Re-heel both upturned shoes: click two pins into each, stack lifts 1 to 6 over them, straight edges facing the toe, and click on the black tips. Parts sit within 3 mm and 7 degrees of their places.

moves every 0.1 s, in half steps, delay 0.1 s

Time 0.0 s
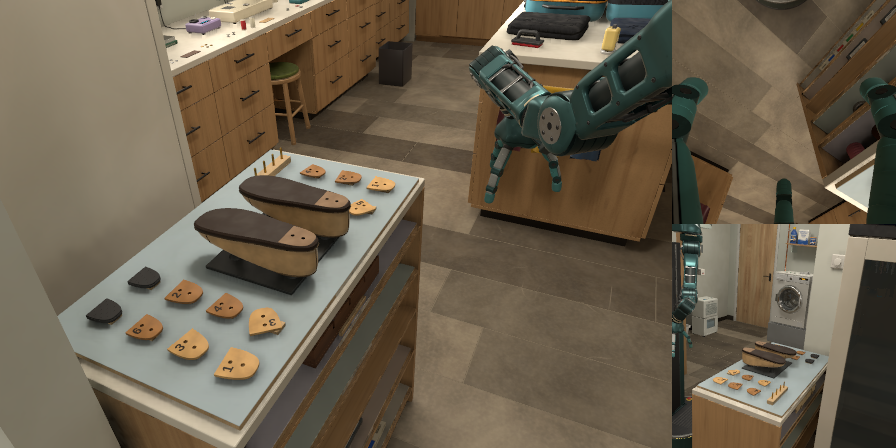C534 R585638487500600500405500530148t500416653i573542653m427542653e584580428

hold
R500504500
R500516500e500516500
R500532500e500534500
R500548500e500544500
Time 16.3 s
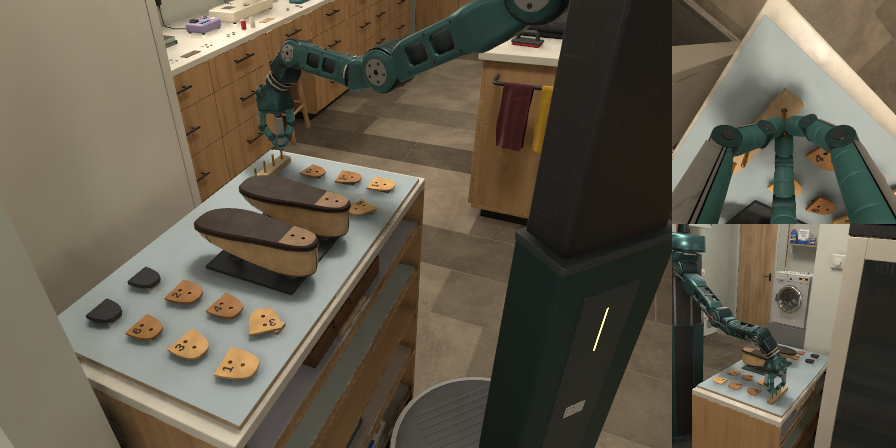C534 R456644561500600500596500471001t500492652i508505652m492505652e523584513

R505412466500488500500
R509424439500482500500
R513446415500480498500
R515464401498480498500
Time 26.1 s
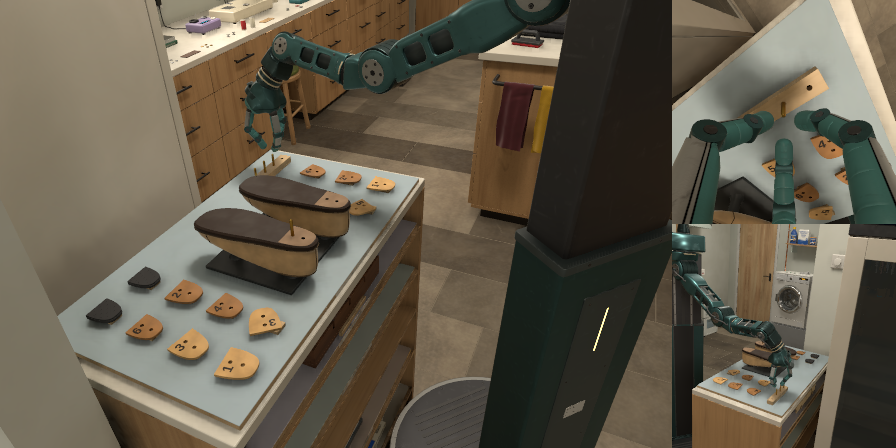C534 R452643553501600499600499497024t500480653i518510653m483510652e521583511

R498516500502502502500
hold
R500500498
hold
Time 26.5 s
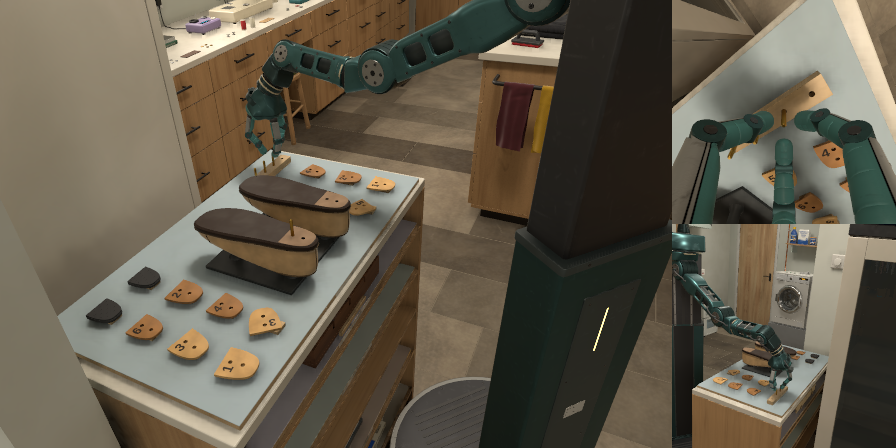C534 R452646553500600500600500496024t500480653i518510653m483510652e521583511

hold
R500516500t500503500i497498500m502499500
R500530500t500505500i495497500m504497500
R500524500t500505500
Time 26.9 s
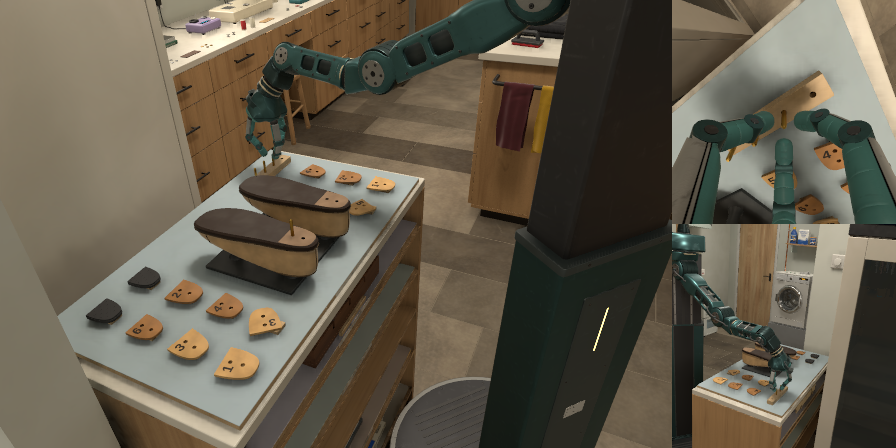C534 R452648552500600500600500496022t500481653i517510653m483510653e521584511

Rt500505500i495497500m505497500
R500500500t500505500i495497500m505497500
Rt500505500i495497500m505497500
Rt500505500i495497500m505497500
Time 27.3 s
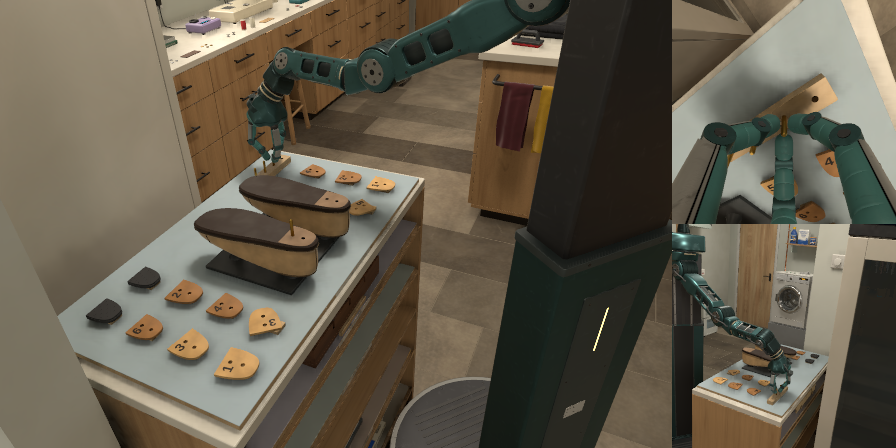C534 R452650552500600500600500496008t500488653i511506653m489506653e520583511

Rt500505500i494497500m505497500
Rt500502499i498499499m501499499
Rt500504497i494497496m505497496
Rt500507496i490494493m510494494
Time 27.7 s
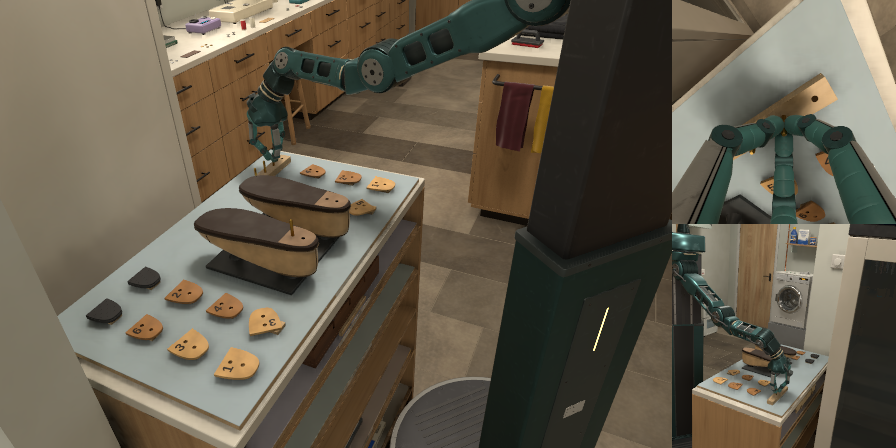C534 R452650552500600500600500496003t500490653i508505654m491505653e520583511

R500498500i491495494m509495494
R500478500m509495495
R500454500500498500500m508495495
R501426496500496500500
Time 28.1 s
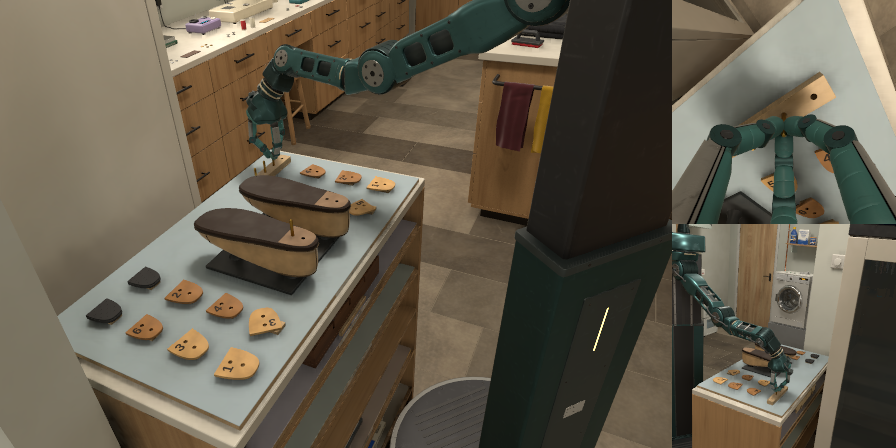C534 R452647552500600500600500497001t500491652i508504652m492505652e521584511

R504410488500492500500
R512412461500486500500
R522426431500480498500
R530448407498478498500
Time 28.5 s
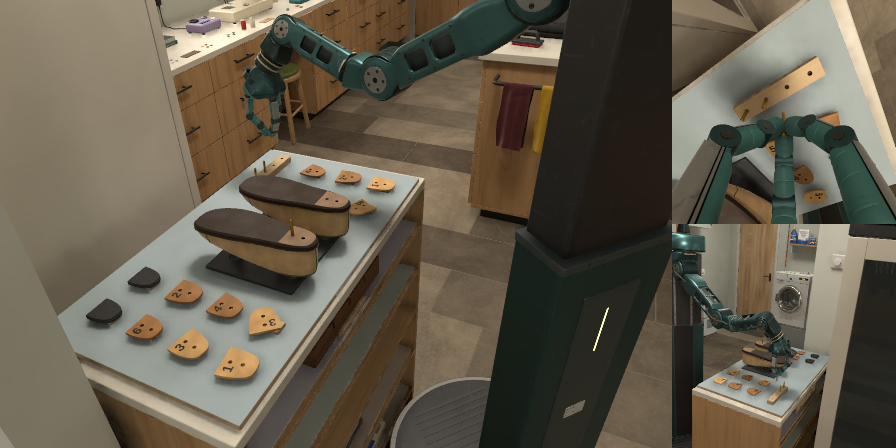C534 R453630547499600500600501504001t500491652i508504652m492505652e522586509

R532468396498476498500
R535484390498476498500
R533494390498476500500
R533498388498476500500
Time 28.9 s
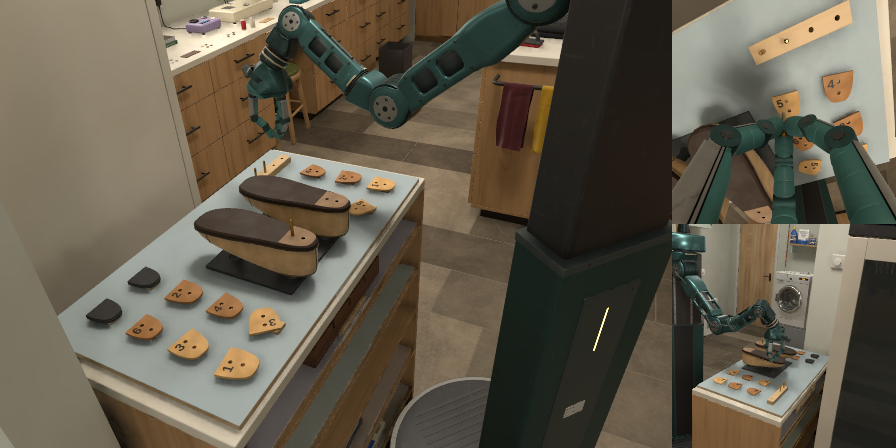C534 R460623525500600501598500521001t500491652i508504652m492505652e525597499

R533500388498476498500
R533502388498476498500
R533502390498476498500
R535502390498476500500
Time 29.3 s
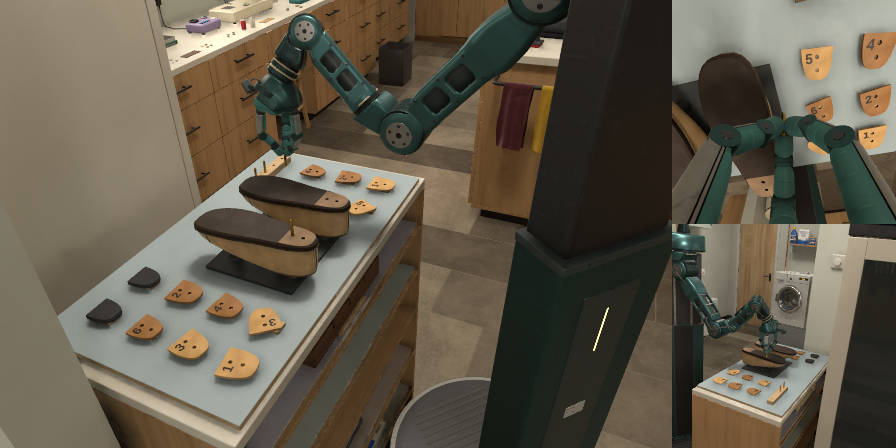C534 R467623502500600500593500538001t500491652i508504652m492505652e529606488

R535502390498476500500
R535502390498476498500
R533500390500478498500
R533500390500478500500
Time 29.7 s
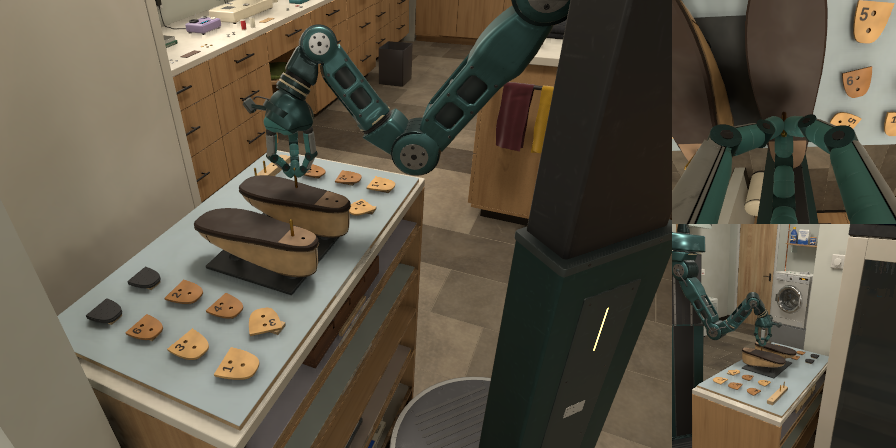C534 R474623479500600500585500553001t500491652i508504652m492505652e533612477

R532500392498478500500
R528500393498476498500
R517500397498478498500
R503500411498482500500
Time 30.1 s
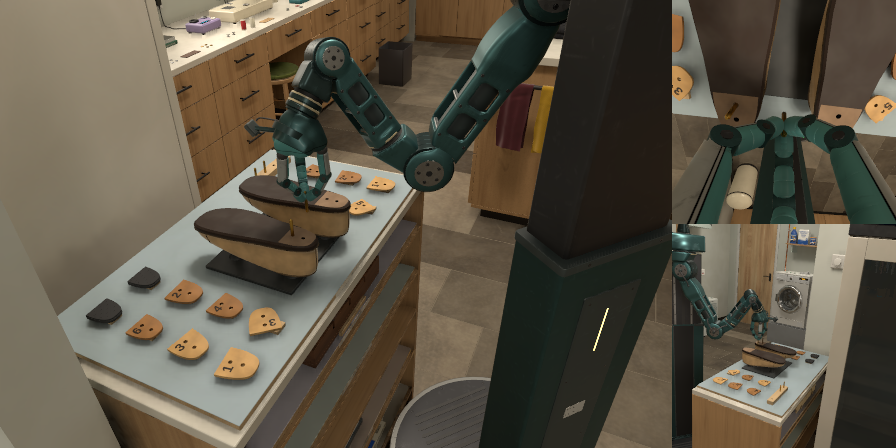C534 R480623455500600501575500567001t500491652i508504652m492505652e536615467

R492502430498486500500
R488508456498490500500
R491514476
R495510491
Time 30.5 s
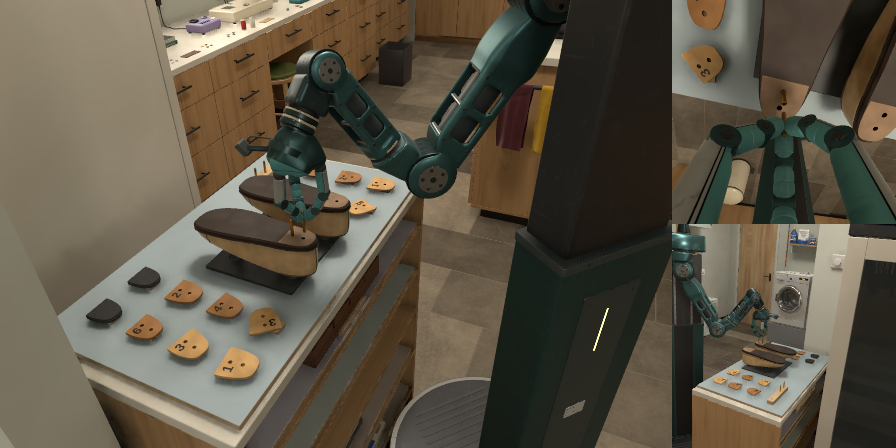C534 R478624442500600500568500573001t500491652i508504652m492505652e536614460

hold
hold
R502502500
R500506500
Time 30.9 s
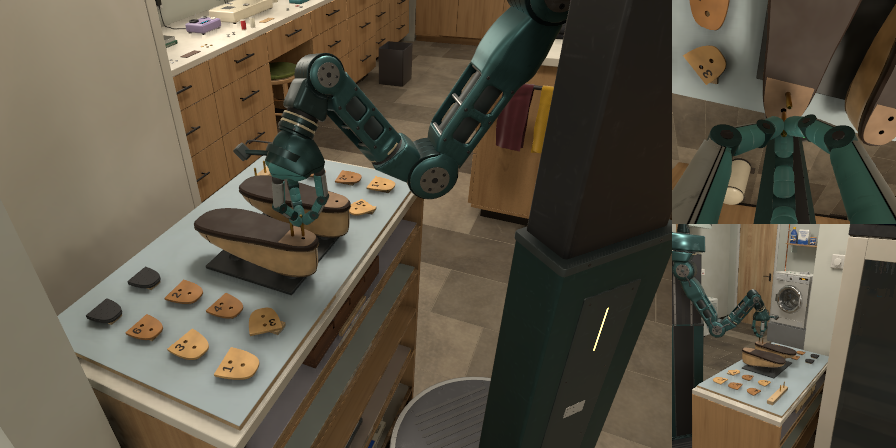C534 R478625442500600500568500573001t500491652i508504652m492505652e536614460

R500508500
R500508500
R500508500
R500508500
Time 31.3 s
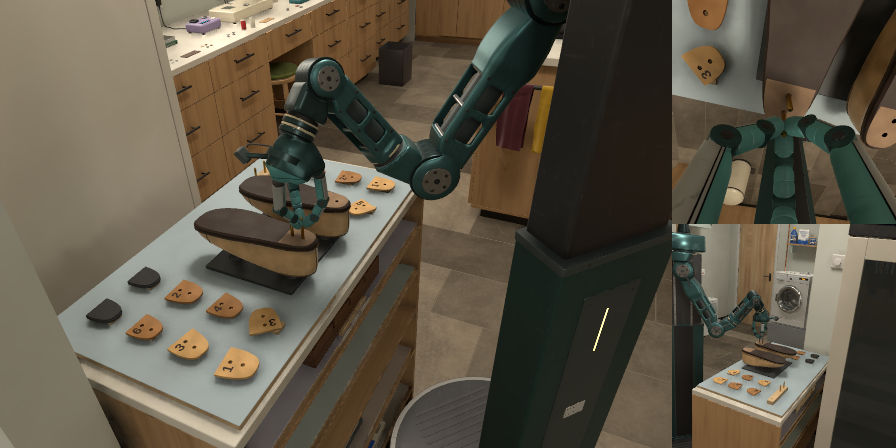C534 R478626442500600500568500573001t500491652i508504652m492505652e537615460

R500508500
hold
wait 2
R500502500t500503498i496498498m504498498
Rt500501500i499500500m501500500
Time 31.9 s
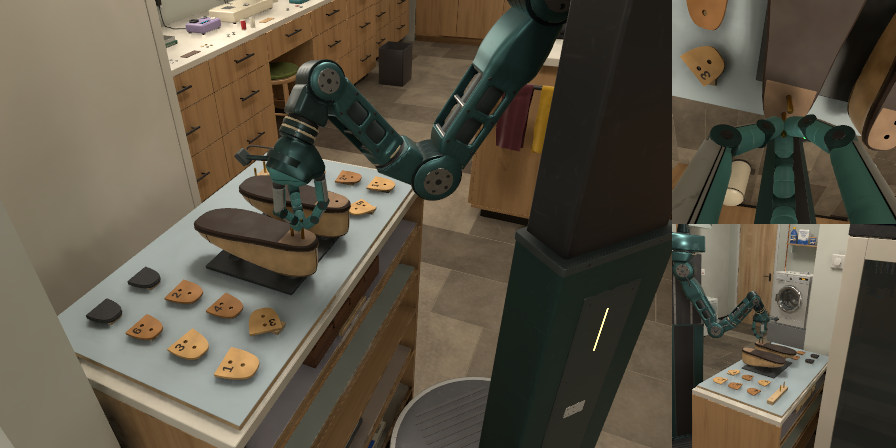C534 R478627442500600500568500573001t500491652i508504652m492505652e538615460

R500500500t500499500i501500500m499500500
Rt500498500i501501500m499501500
R500500502t500498500i502501500m498501500
R500498502t500497500i502501500m498501500
R500492500t500496500i503502500m497502500
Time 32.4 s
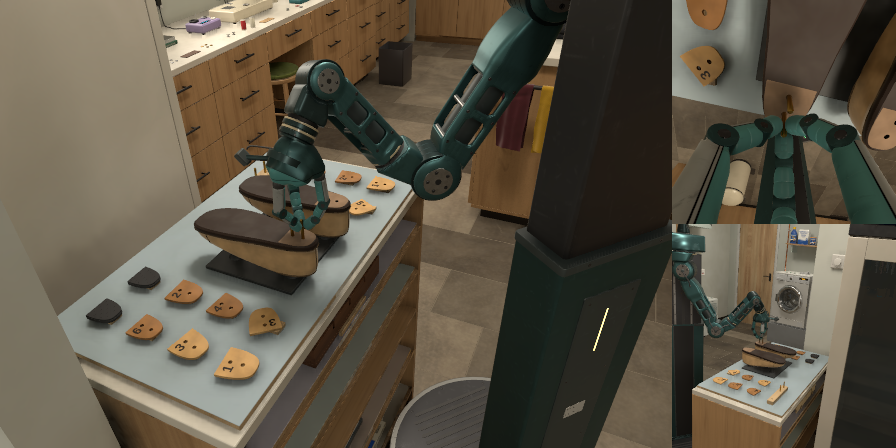C534 R478627442500600500568500573005t500489653i509505653m490506652e538615460

R500484500
R500478500i502501500
R500478500
R500486500
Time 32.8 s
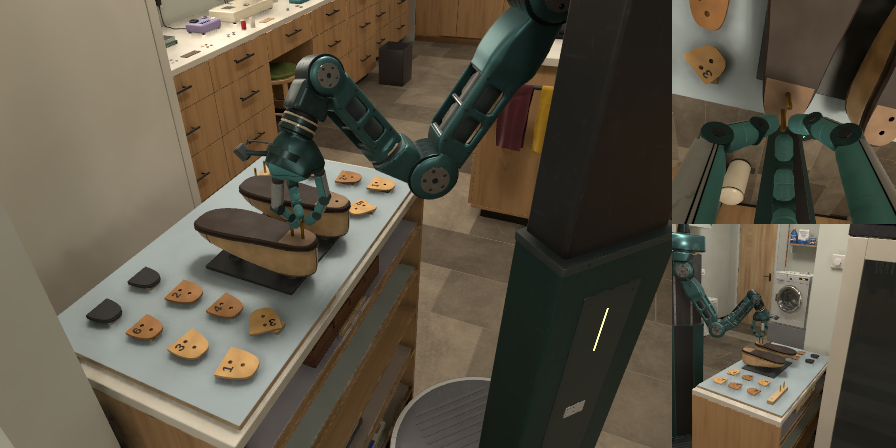C534 R478625442500600500568500573012t500485653i512507653m488507652e536614460

hold
hold
hold
Rt500505500i495497500m504497500
R502502500
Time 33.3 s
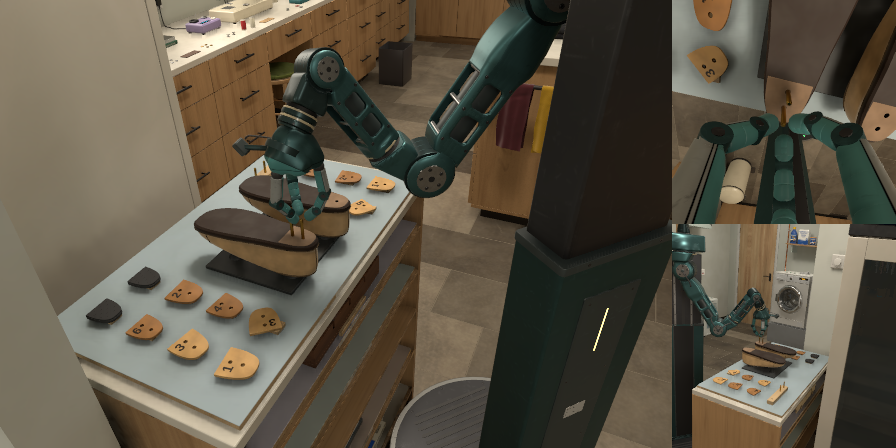C534 R478623442500600500568500573012t500485653i512507653m487507653e535613460

Rt500505500i495497500m505497500
R500502500t500505500i495497500m505497500
R500502500t500505500i496497500m505497500
R500504500t500502499i498499499m502499499
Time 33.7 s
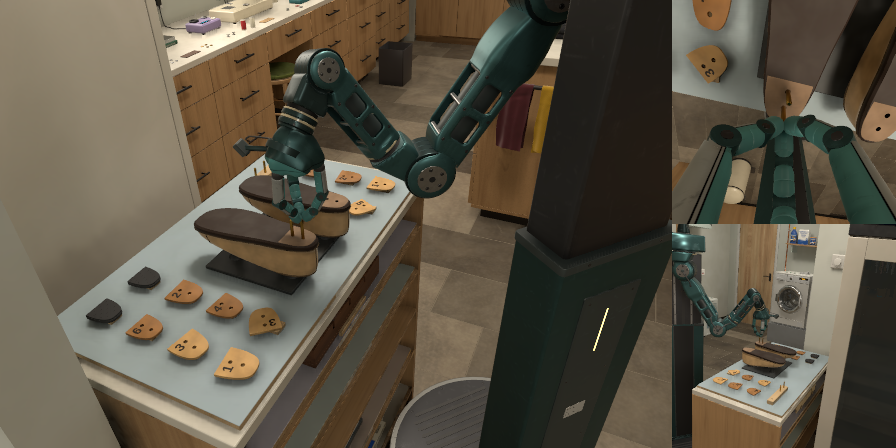C534 R478623442500600500568500573001t500491653i507504654m492504653e535614460

R500506500t500505497i493496496m507496496
R500510500t500506497i492496496m507496496
R500514500t500507497i490494495m509495495
R502516500i492496496m507496496
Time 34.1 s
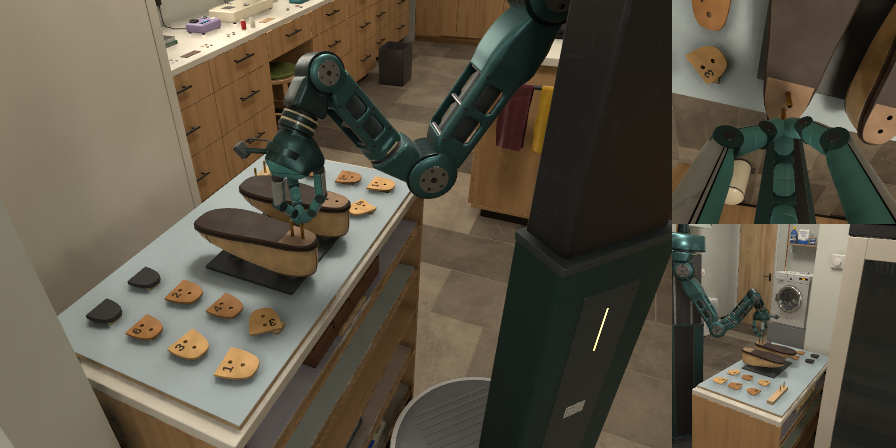C534 R478624442500600499568501573000t500494652i505503652m495503652e536614460

R502518500
R500522502
R498524502
R500524502
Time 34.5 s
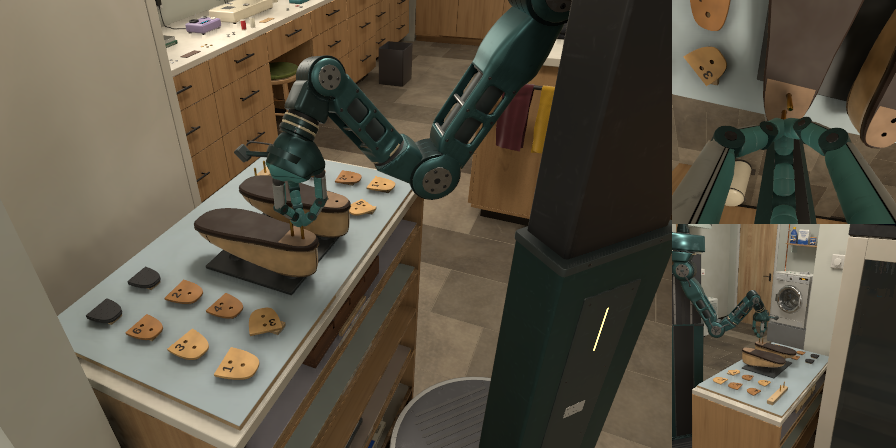C534 R478626442499600499568501573000t500494652i504502652m495503652e537615460

R502524502502500498500
R502524502
hold
hold
R502506502t500502499i496498498m504498498
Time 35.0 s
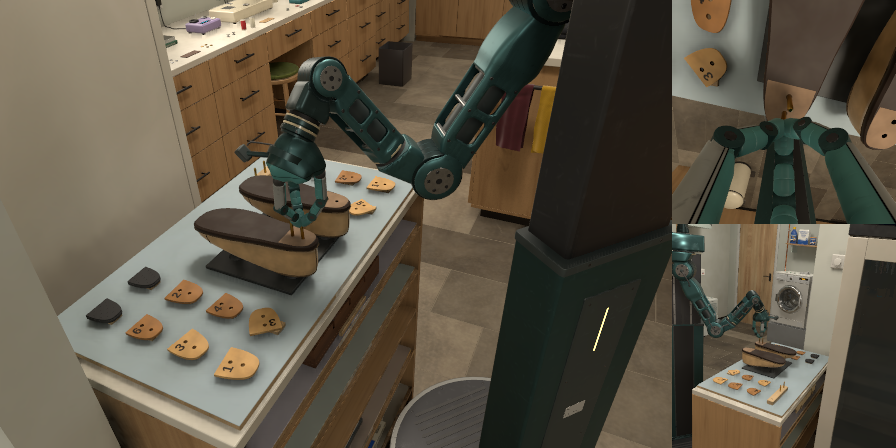C534 R478626442498600500568502573000t500494651i504502652m495503651e537615460

R502488502t500499500i499500500m501500500
R500474502i501500500m499500500
R500464500t500496500i505503500m496502500
R502464500t500490500i509505499m492505500
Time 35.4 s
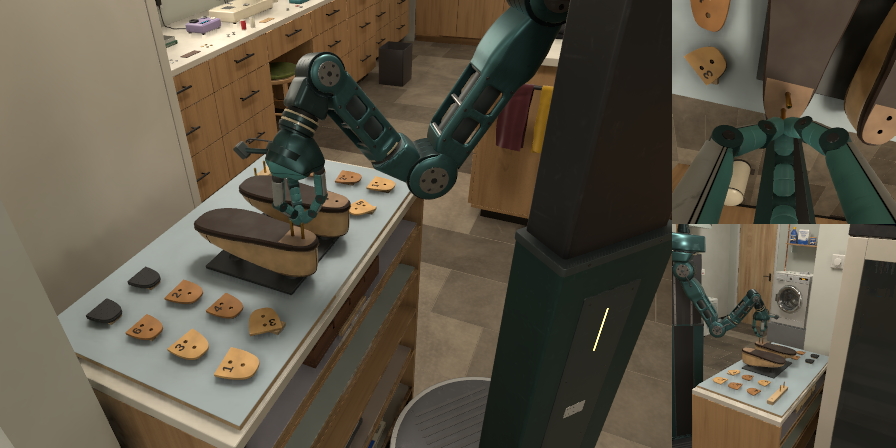C534 R478624442500600500568500573000t500492652i506503653m494504653e535614460

R502472500t500489500i511506499m490506500
R500484500t500491500
hold
hold
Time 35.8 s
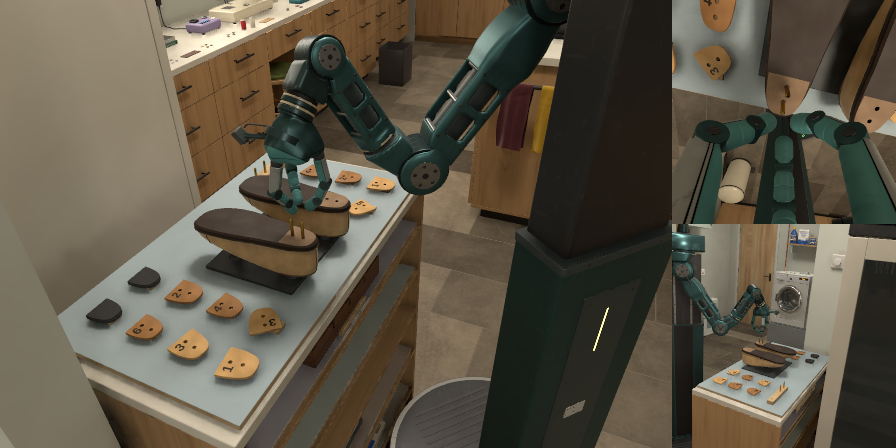C534 R478618442500600500568500573019t500481652i515509652m485509652e532611459

hold
R495500519500502500500
R488502543500506500500
R480504568500510500500
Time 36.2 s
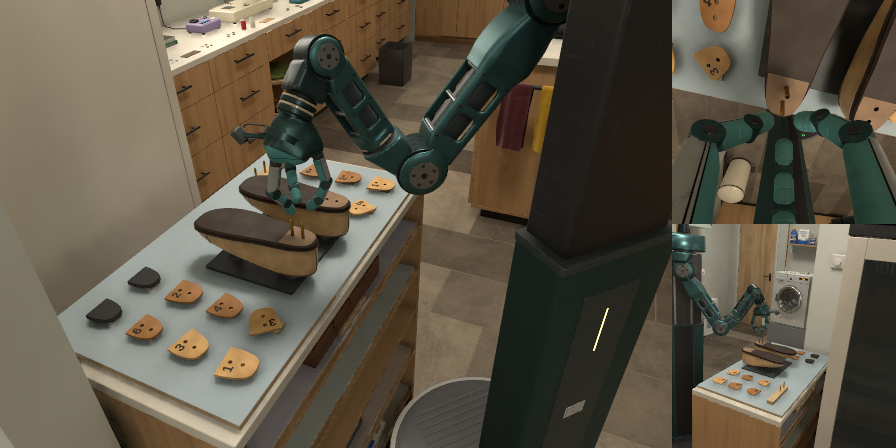C534 R478618443500600500568500573023t500480652i517510652m483510652e531611460

R473506587500514500500
R467506600500518500500
R466504606500518500500
R468504606500518500500
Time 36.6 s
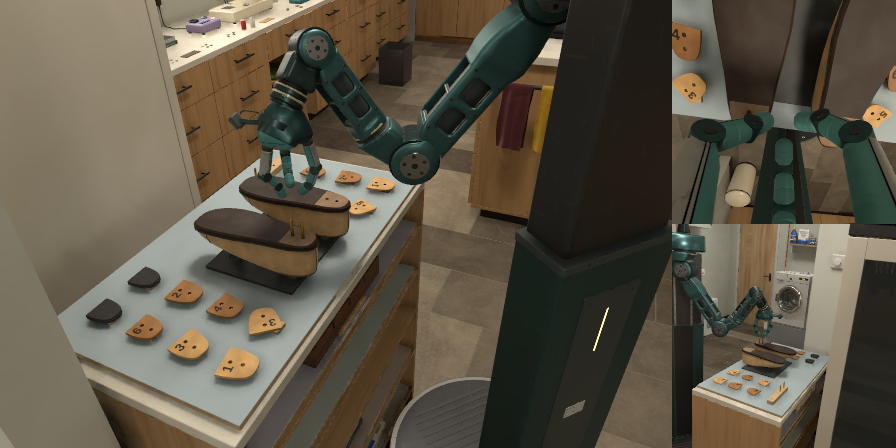C534 R472619460500600500575500566023t500480652i517510652m483510653e530610468

R468504606500518500500
R468506606502520500500
R466506606502520502500
R466506604502518502500
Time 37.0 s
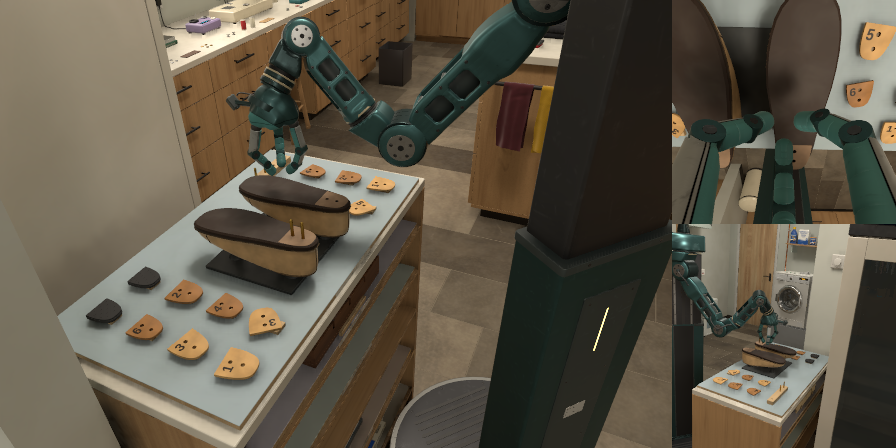C534 R466620483501600499584500555023t500480652i517510652m483510653e527607479

R466504606502518500500
R468506606500518500500
R468506606500518502500
R468510604502520502500
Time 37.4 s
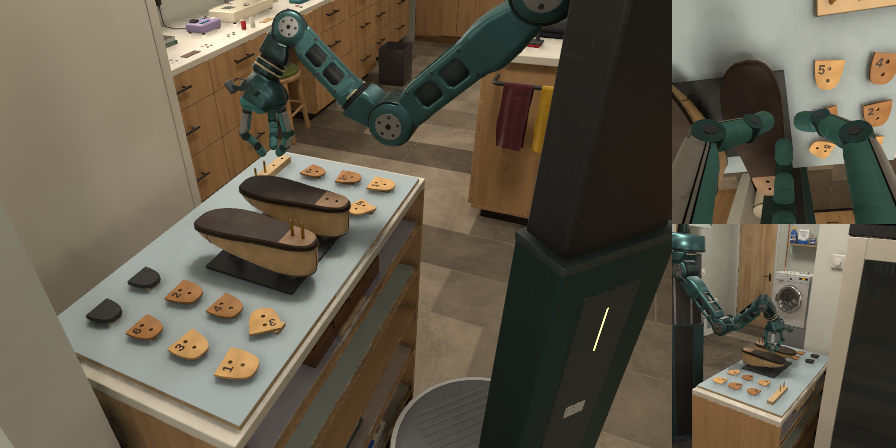C534 R459621506501600499590500543023t500480652i517510652m483510653e524601490

R466514604502520500500
R467526600502518500500
R470540595502518502500
R474558583502518502500
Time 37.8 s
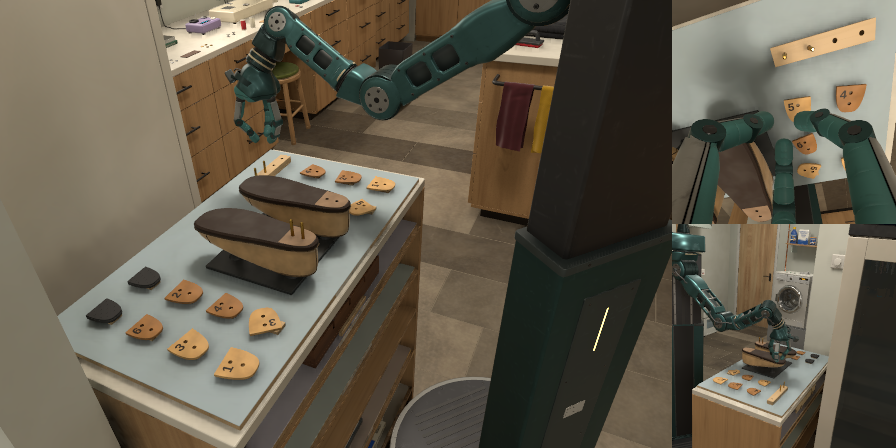C534 R452624528501600499595499530023t500480652i517510652m483510652e520591501

R478568566502518502500
R486570542502514502500
R491566523502512502500
R495550507
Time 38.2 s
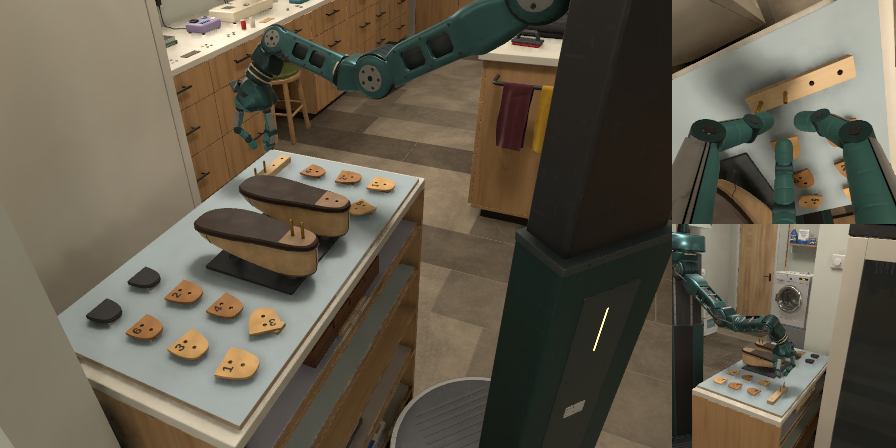C534 R448638543500600499598500518023t500480652i517510652m483510652e519584507

R498532502502504500500
R500518500
hold
hold
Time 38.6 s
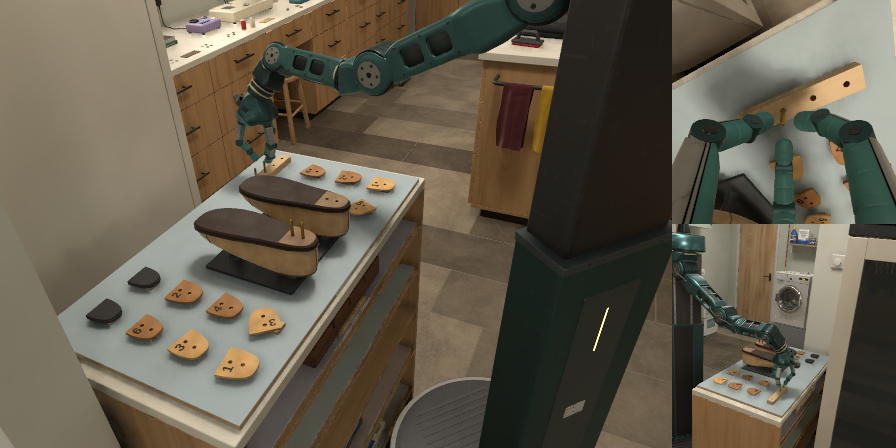C534 R447646544500600500599500514023t500480652i517510652m483510653e518583508

hold
R498514498t500502500i498499500m502499500
R498528498t500504500i496498500m504497500
R498524500t500504500
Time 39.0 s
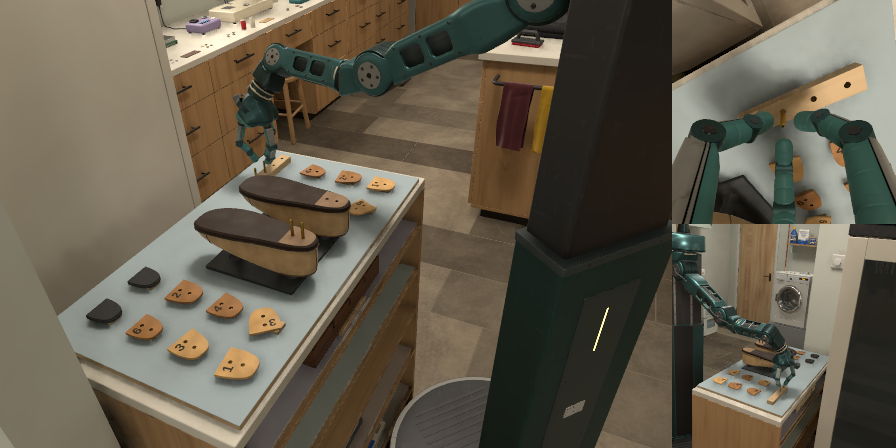C534 R447647544500600500599500514023t500480652i517510652m483510652e518583508

Rt500504500i496498500m505497500
R500500500t500504500i496498500m505497500
Rt500504500i496498500m505497500
Rt500504500i496498500m505497500
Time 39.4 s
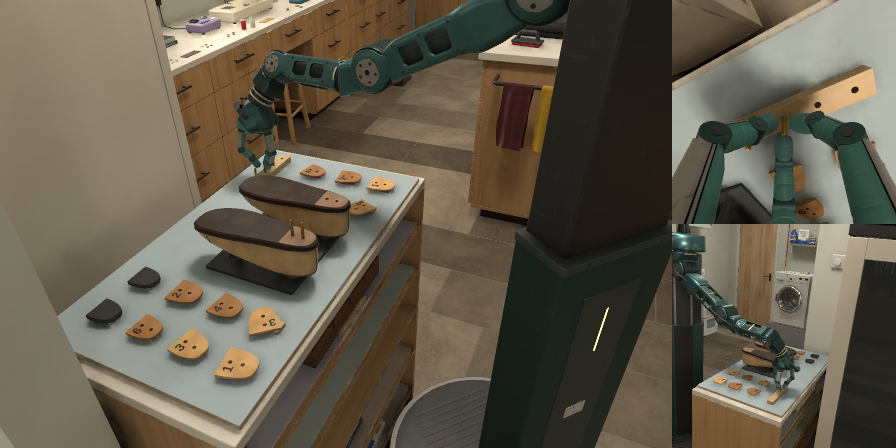C534 R447650544500600500599500514014t500485652i513508652m487507653e518582508

Rt500504500i496497500m505497500
Rt500504500i496497500m505497500
Rt500501500i499499499m502499499
Rt500503498i495497497m505497496
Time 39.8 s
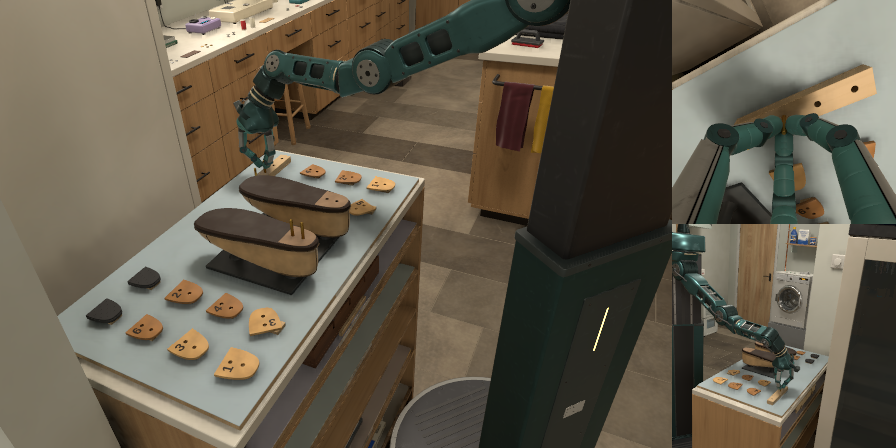C534 R447650544500600500599500514003t500489653i509505653m493504654e518582508

R500498500t500506496i491495494m509495493
R500482500
R500460500m508495495
R502436498m507496496
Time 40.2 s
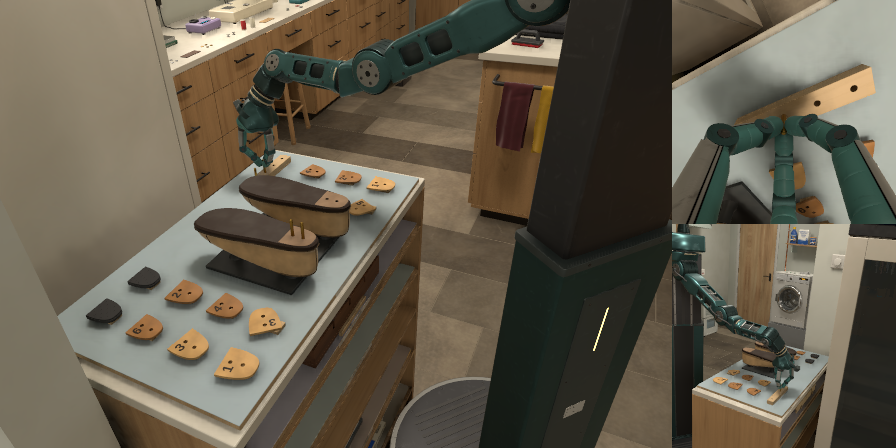C534 R447648544500600500599500514001t500490652i508505652m494504652e518583508

R505418495i493496496
R516414474498498500500
R530422450498496500500
R543444430
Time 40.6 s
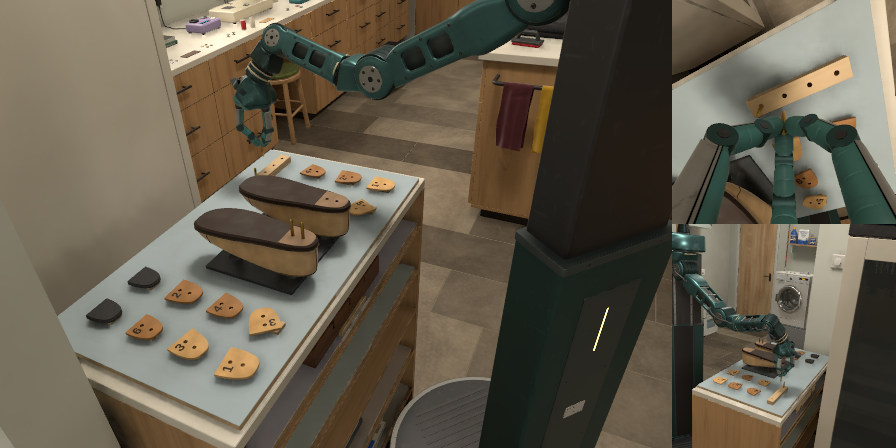C534 R448633542499600500599500515001t500490652i508505652m494504652e519586506

R551462417500498498500
R556480411500496498500
R556490409
R556496409498496498500
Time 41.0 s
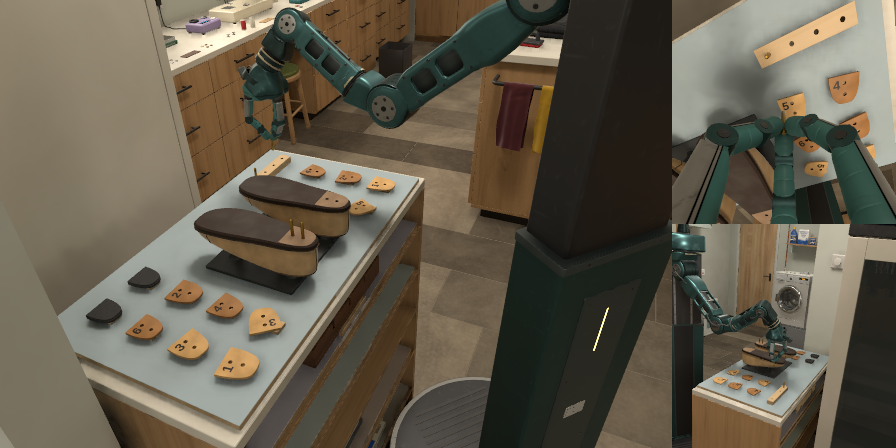C534 R458623525499600501599501517001t500490652i508505652m494504652e525598497

R554500409
R554502409498496498500
R556502409
R556502407498496500500
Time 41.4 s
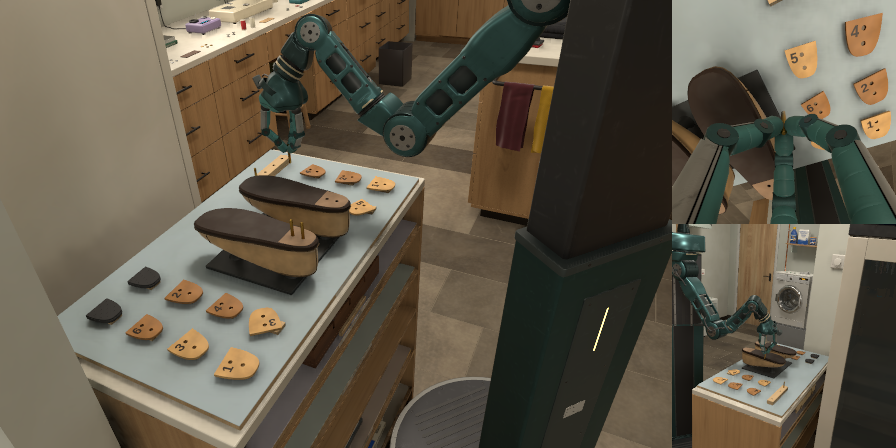C534 R470623506499600501598501519001t500490652i508505652m494504652e532608487

R554502409
R551502415498496498500
R548502420i493495495
R541502431i493495495
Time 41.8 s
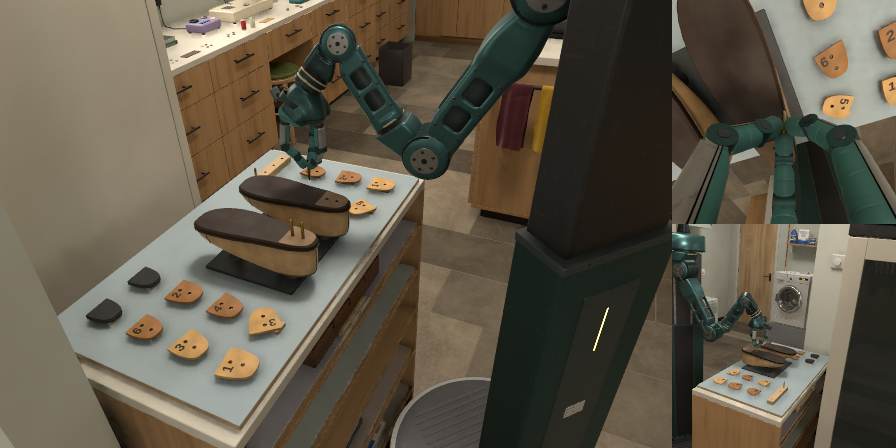C534 R481623487499600500598501521001t500490652i508505652m494504652e540615477

R532502446500498500500i493495496
R521508465
R511512481
R503510494498500498500i493494496m506496497
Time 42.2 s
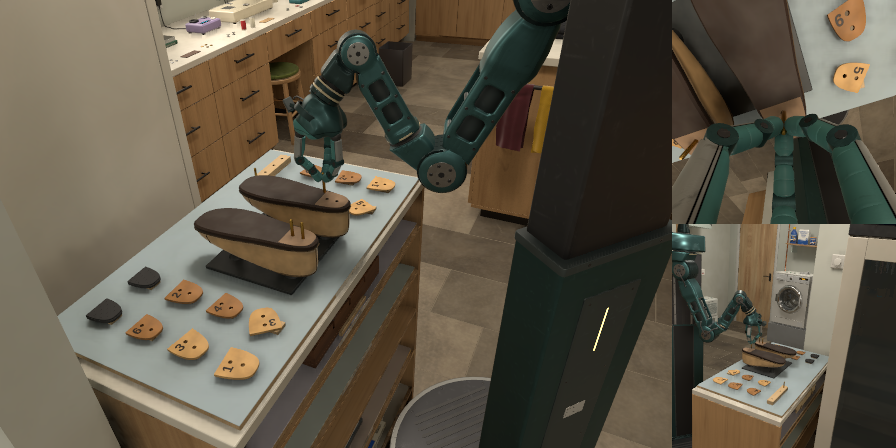C534 R488624475499600501597501523001t500490652i508505652m494504652e545619471

Ri493494496m506496497
Ri493494495m506495496
R500500500i493494496m507495496
Ri493494496m507495496
